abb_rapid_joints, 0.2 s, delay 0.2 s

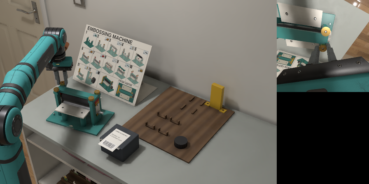R joints -9 -4 98 0 87 -5, 604 87 165, -1 0 -100, -24 97 0, 23. Base. Camera -660 -690 1117, 77 26 -58, 29 -96 -3
MoveAbsJ [-9.0,-4.4,97.6,0.1,87.3,-4.9], vmax, fine, tool0;
g_MoveTo 23.5;
Set_base [0.0,0.0,0.0];

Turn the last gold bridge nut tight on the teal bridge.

MoveAbsJ [-9.0,-4.5,97.8,0.1,86.9,53.7], vmax, fine, tool0;
g_MoveTo 0.3;
Set_base [0.1,0.0,0.0];
